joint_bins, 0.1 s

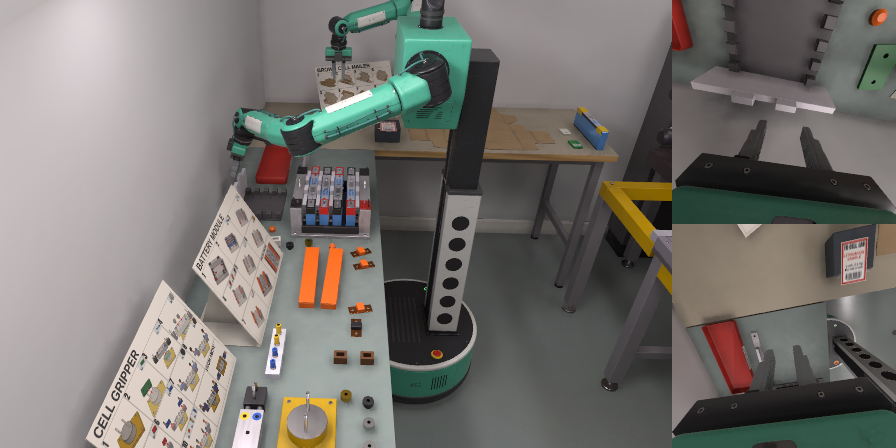R joints 53 103 -61 127 -88 80 116, 358 -507 350, -1 0 -100, -100 0 1, 26. L joints 71 17 -90 73 57 -71 62, 715 54 175, 31 0 -95, -1 100 0, 48. Torso joints 865. Base. Camera 301 1735 1056, 2 -84 -55, -100 -3 1

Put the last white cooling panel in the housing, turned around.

128 128 128 128 128 128 128 60 126 128 128 128 126 130 129 111 128 128 128 128
